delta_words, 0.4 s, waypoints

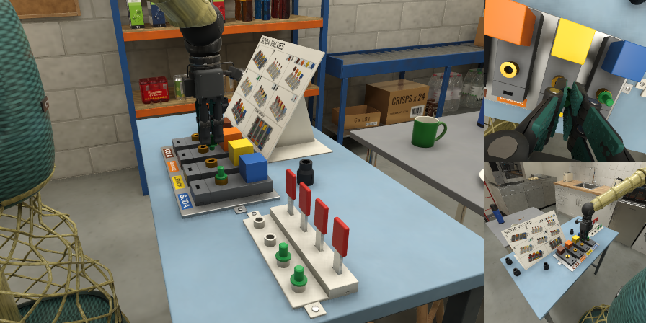R -80 288 768, 1 100 -1, 31 -2 -95, 7. Base. Camera 405, -1 42 91, 100 4 0

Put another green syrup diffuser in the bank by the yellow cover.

R left 4 down 16 away 9 tipaway 1 close 7
